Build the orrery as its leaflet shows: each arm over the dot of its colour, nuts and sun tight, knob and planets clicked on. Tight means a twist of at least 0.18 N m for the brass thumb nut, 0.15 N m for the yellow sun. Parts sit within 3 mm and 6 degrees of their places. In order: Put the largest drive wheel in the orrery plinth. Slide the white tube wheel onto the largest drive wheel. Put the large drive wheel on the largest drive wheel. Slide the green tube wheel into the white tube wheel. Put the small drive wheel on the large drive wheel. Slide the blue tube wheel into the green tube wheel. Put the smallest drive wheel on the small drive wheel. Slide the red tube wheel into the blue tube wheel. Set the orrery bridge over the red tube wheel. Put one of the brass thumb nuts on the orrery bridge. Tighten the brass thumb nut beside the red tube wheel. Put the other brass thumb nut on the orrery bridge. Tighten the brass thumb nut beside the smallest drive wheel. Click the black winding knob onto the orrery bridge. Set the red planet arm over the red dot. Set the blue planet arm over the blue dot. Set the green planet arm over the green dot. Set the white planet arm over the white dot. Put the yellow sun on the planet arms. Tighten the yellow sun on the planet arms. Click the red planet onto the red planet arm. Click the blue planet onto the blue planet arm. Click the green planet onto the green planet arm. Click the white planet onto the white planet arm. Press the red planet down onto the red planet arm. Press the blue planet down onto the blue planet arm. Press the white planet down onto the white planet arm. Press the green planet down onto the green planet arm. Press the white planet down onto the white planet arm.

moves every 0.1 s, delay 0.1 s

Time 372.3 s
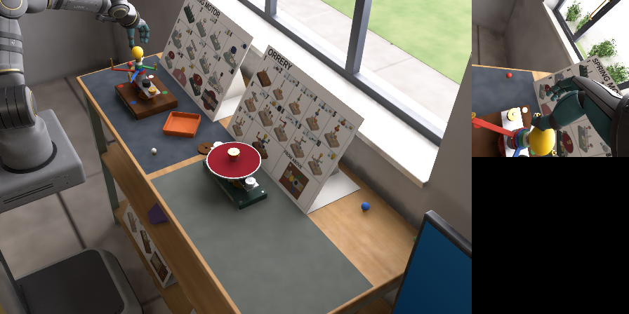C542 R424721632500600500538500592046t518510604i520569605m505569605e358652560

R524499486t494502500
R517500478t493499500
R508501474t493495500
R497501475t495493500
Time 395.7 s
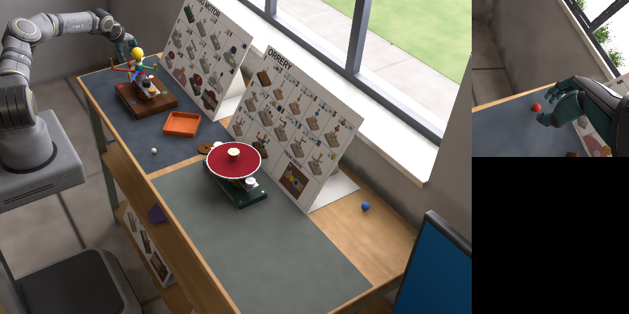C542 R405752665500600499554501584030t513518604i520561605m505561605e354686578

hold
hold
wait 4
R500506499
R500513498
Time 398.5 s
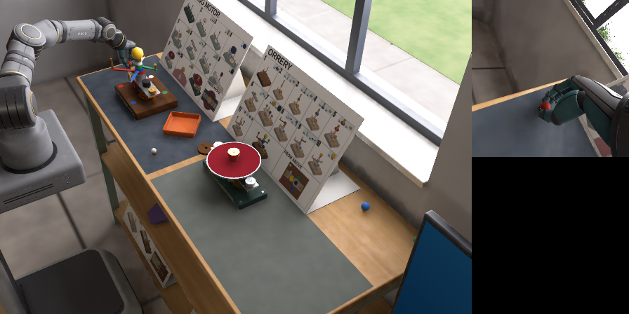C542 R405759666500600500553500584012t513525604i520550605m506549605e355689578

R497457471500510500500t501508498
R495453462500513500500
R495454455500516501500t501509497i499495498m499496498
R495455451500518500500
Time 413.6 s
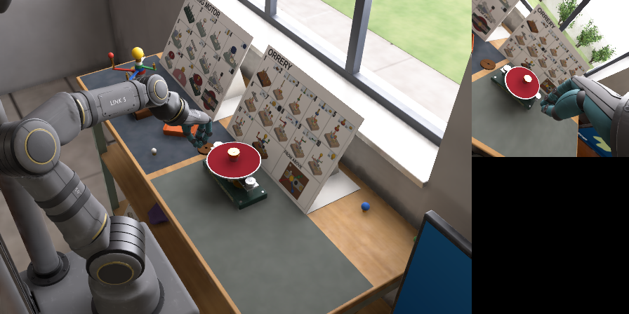C542 R479704486500600500588500547000t513535603i520541605m505541605e418639405

R527464519510491507500
R543458521512490507500e551484498
R562459519512490507500e563485501
R581467513511491505500e571490506
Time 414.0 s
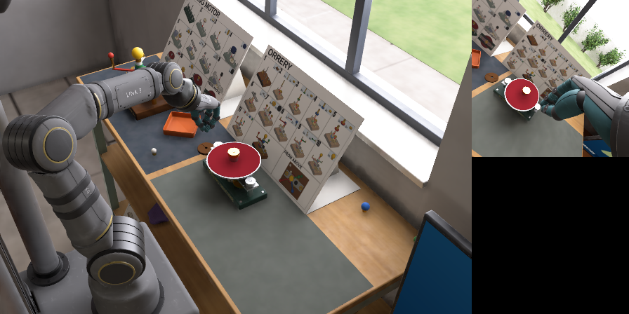C542 R485694491493599509584501554000t513535603i520541605m505541605e427636404

R597482506508493503500
R607501498504495500500
R610519490499496496500e570511525
R606533483494497494500e562517528
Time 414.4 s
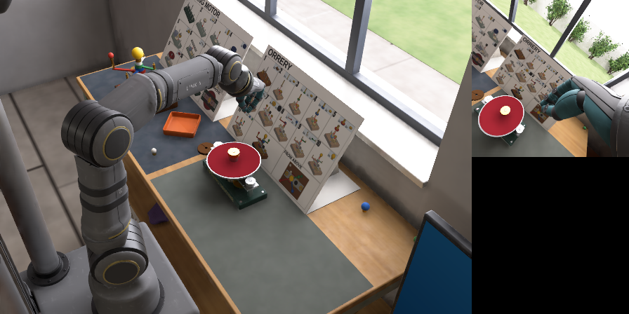C542 R508686495487598518579499561000t513535603i520541605m505541605e451633407

R595541480490497491500e552520531
R579541480488497490500e542521529
R562536481488497491500t500503500e531519524
R542526485491497493500e520515518
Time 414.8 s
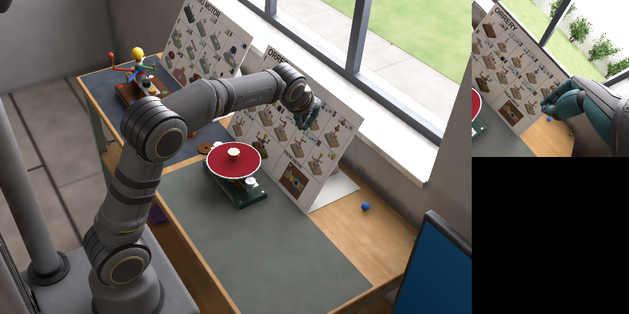C542 R544697489493599509576499564000t513535603i520541605m505541605e470639416

R524515491494498495500e511509511
R511507495t500503499
hold
R501500499
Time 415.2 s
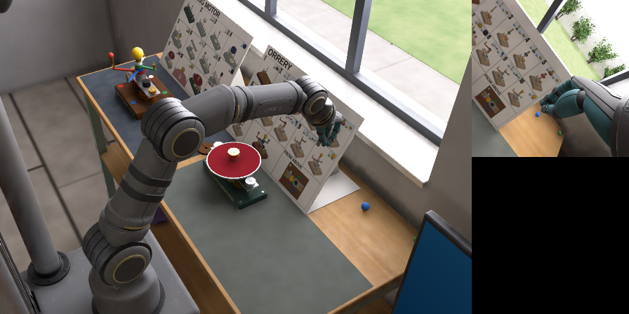C542 R555704485500600500575500567000t513535604i520542605m505541605e475643421

hold
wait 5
R504505494t500500499i499500500m500501500
R510512489t500492500i501508501m500510501
R519525481500499500500t500483501i501515501m501517501
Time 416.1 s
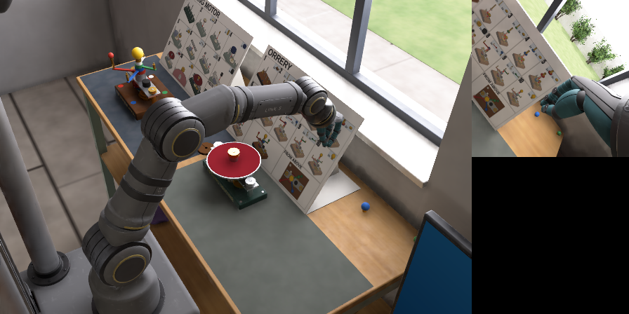C542 R556704485500600500575500567000t513535604i520542605m505541605e475643421

R526535477500498500500t500482500i501517500m500518500
R532545476500497500500t500487500i500514499m500513499
R535550480500497500500t500494500
R537553487500497500500m500503500
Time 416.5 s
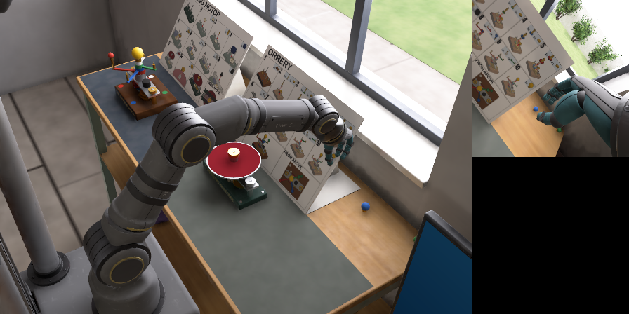C542 R562714479500600500574500568029t513518604i520559606m506560605e481646420

R538555495500497500500
R538556503500497500500
R537556511501497500500
R535553518501497500500
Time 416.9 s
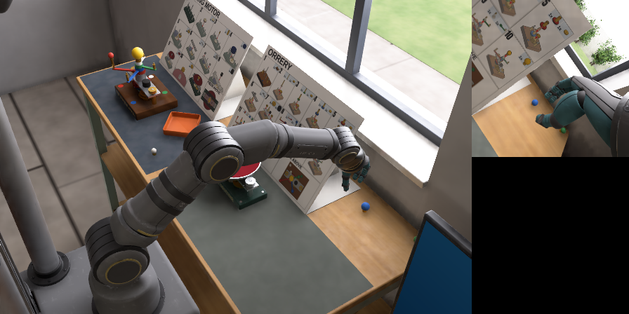C542 R574731476500600500571501570034t513515604i520562605m506563605e493657421

R533549522500497499500
R526540522500498499500
R519531519500498499500
R511519512
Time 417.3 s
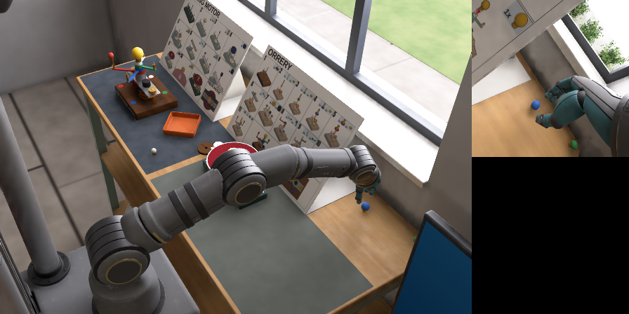C542 R585747482499600499569501573034t513515604i520562605m506563605e503678426

hold
hold
R500500501
hold
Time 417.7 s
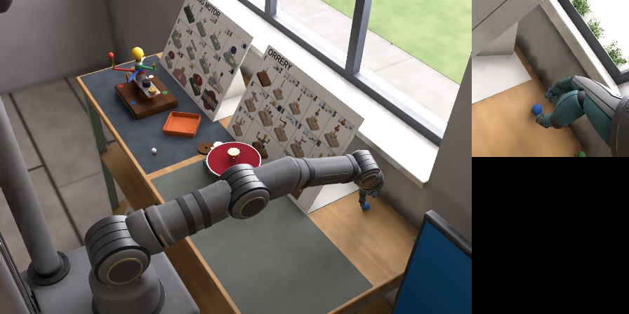C542 R588752485500600500568501573034t513515604i520562605m506563605e505688428

hold
hold
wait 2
R500507499
R500514499
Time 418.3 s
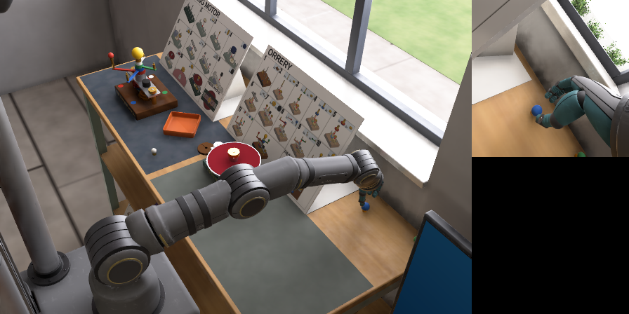C542 R588752485500600500568500573034t513515604i520562605m506563605e505688428

R500520499
R500519500t500504500i500498500m500497500
R500515500t500506500i500496500m500495500
Rm500495500
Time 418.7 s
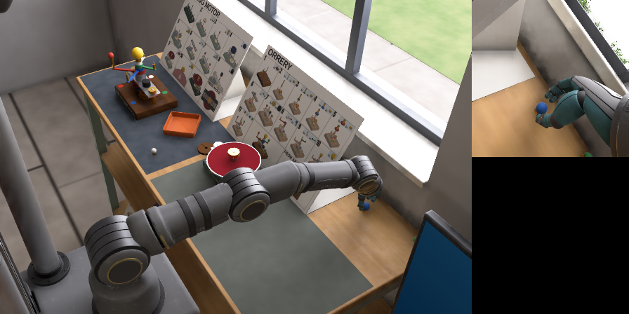C542 R588757485500600500568500573033t513516604i520562605m506562605e505691429

Rt500505500i500496500m500495500
Rt500504500i500496500m500495500
Rt500504500i500496500m500495500
Rt500504500i500496500m500495500
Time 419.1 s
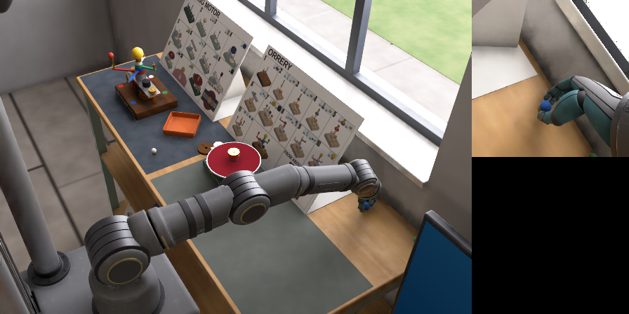C542 R588759485500600500568500573021t513523604i520557605m506556605e505693429

Rt500499500i500496500m499500500
Ri500496501m500501500
Rt500504499i499500500m500497499
Rt501510498i499499499m500495498
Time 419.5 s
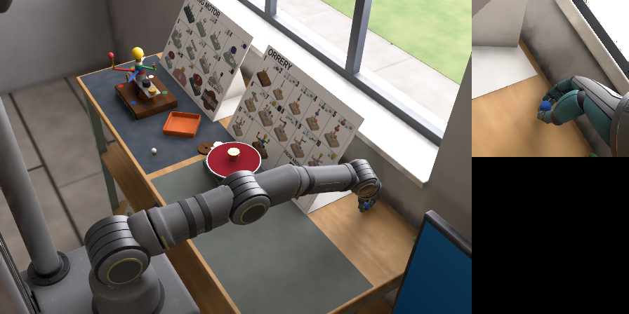C542 R588759485500600500568500573019t513522605i521553606m505554606e505693429

Rt501508499i499500499m500496499
Rt500507498i500498499
Rt500507498
Rm500495498
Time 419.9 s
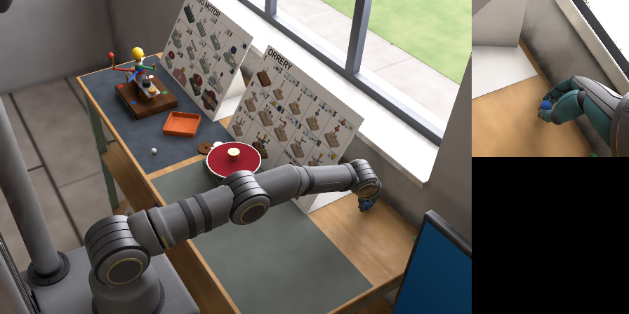C542 R588759485500600500568500573017t513524605i520554605m506554606e505693429

R499495499
R496485498500501500500
R490472493500502500500t500507498
R479461486500504500500t500508498
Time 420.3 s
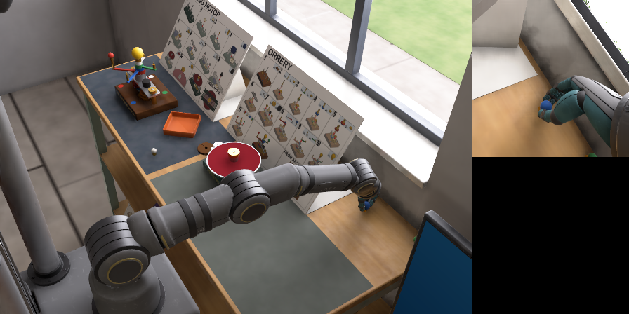C542 R588759485500600500568500573016t513524604i520553605m506554605e505691429

R468453478500505500500i499497499
R458451472500507500500t500509498m499494498
R454452469500507501500
R452455469500508501500
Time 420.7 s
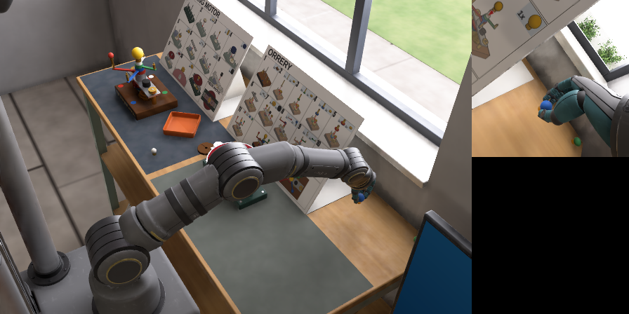C542 R581747481500600500571499570016t513525604i520553605m506554605e499668424

R456461471499507501500
R463470475499506501500
R473481482499504501500
R485490490
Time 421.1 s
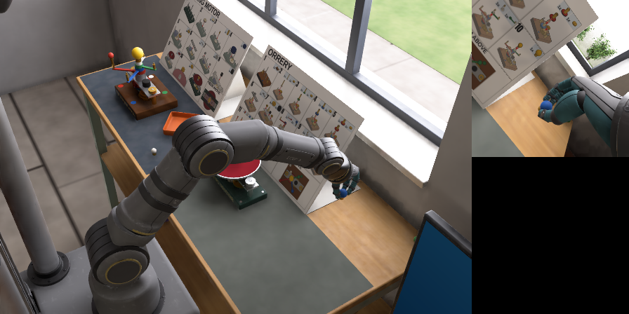C542 R565732471501600500577499564016t513525604i520553605m505553605e486649418

hold
hold
hold
hold
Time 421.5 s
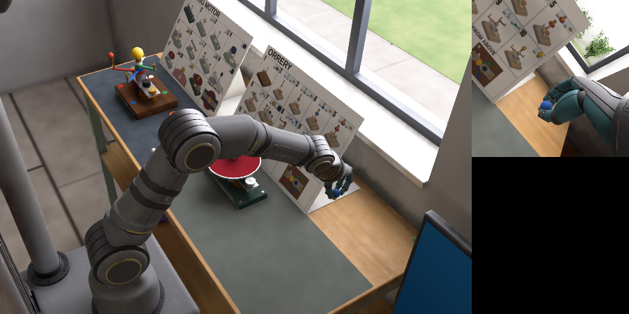C542 R561729468500600500578500562016t513525604i520553605m505553605e482646417

B499503500
B497511500
Rt499509497 B495523501
B492535501
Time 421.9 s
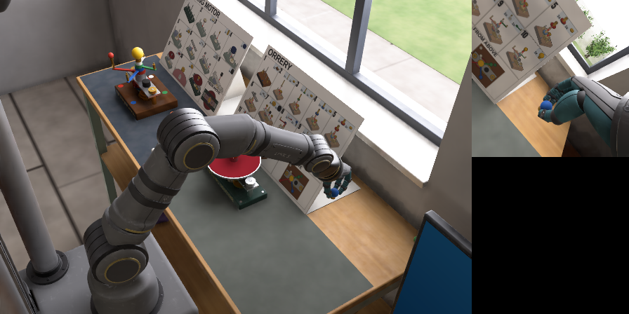C542 R560730470500600500578500562016t513525604i520553605m505553605e481646418

B489547501
B486556501
B485563501
B484567501
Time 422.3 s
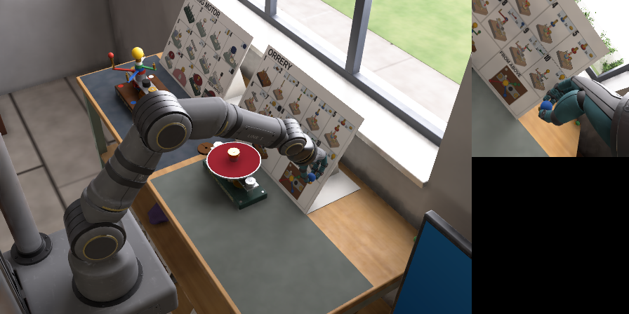C542 R546729485500600500578500563016t512525604i520553605m505553605e469646431

B484569501
B484568502
B485564502
B486558501
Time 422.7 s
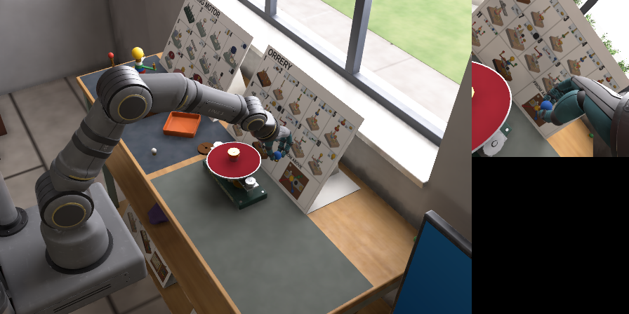C542 R526729506500600500578500563016t512525604i520553605m505553605e450646451

B488550501
B490540501
B493528501
B496516500
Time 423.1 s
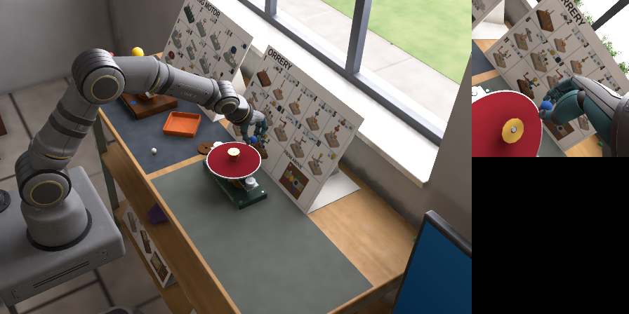C542 R512729520500600500578500563016t512525604i520553605m505553605e435646466

hold
hold
hold
hold
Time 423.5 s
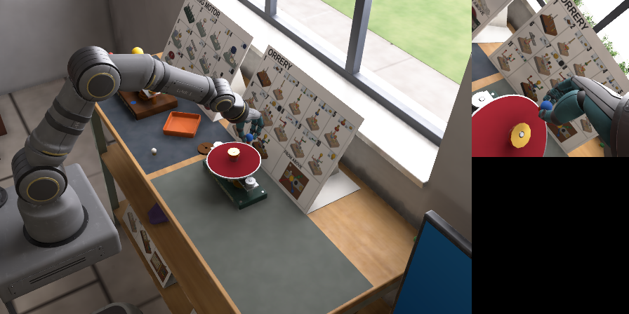C542 R511729522500600500578500563016t512525604i520553605m505553605e432646469

R499499501
R493498506500498500500
R484497513500495500500
R471495524500490500500
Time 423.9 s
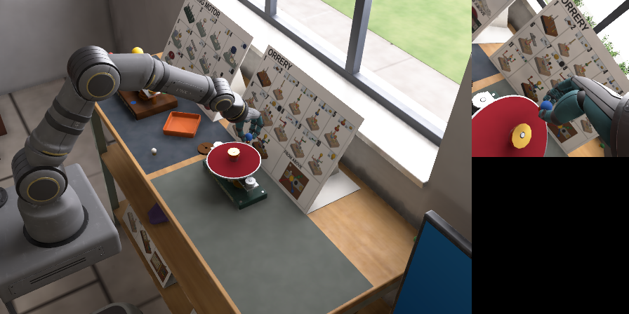C542 R510729523500600500577500564016t512525604i520553605m505553605e432646469

R460494533500486500500
R452493541500483500500
R448494545500482500500
R446494546500482501500
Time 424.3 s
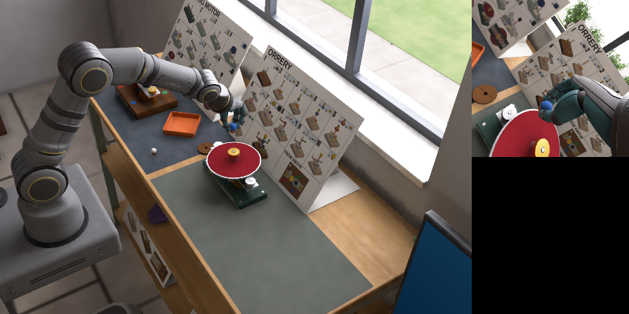C542 R497727533500600500567500574016t512525604i520553605m505553605e428644470

R445494546500481501500
R445494546500481501500
R445494546500481500500
R445494547501482500500
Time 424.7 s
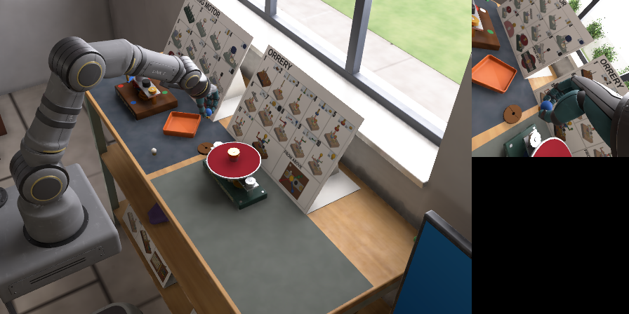C542 R480726548500600499550501587016t512525604i520553605m505553605e424642472

R446494547501482500500
R446495547500482500500
R446495546500481500500
R445495546500481500500
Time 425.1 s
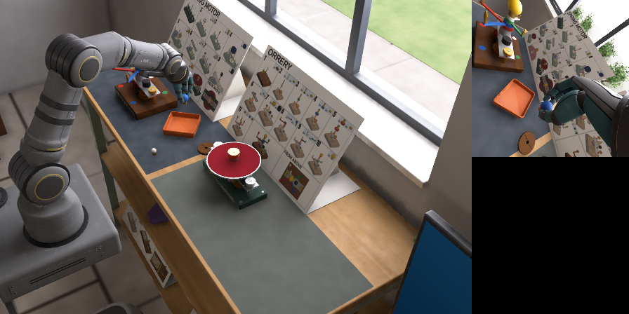C542 R462724563500600500532500595016t512525604i520553605m505553605e421642476

R445495546501481501500
R445495546501482501500
R446495546501482501500
R446496546500482500500
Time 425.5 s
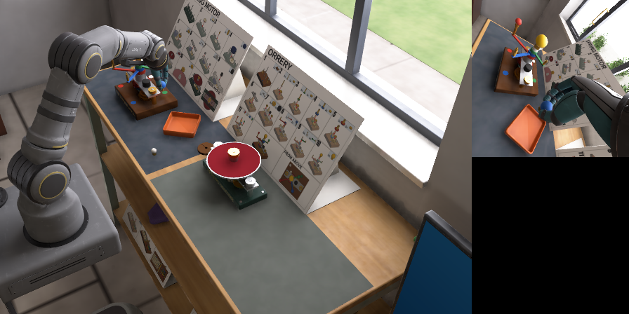C542 R445723578500600500512500599016t512525604i520553605m505553605e420645483

R446496546500481500500
R446496545500482500500
R449497543501483500500t499508498m500493497
R457498536501486500500
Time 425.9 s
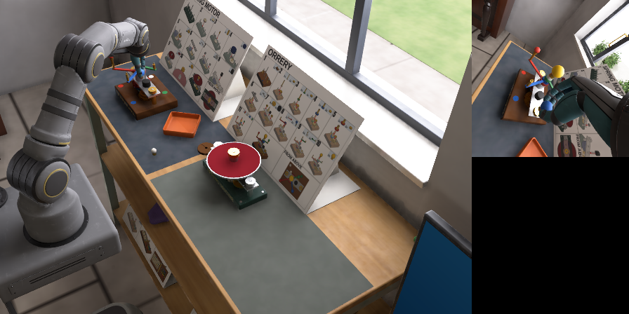C542 R427721593500600499491501600016t512525604i520553605m505553605e419651492

R467499528501489500500
R480499516501493500500
hold
hold
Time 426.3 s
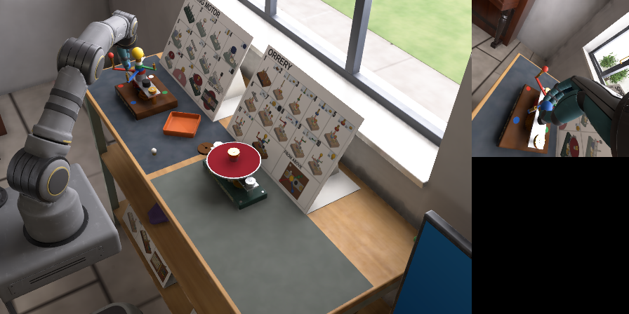C542 R417721602500600500480500598016t512524604i520553605m505553605e416657500

R500499500
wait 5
R499503499
R498506499
R497507499
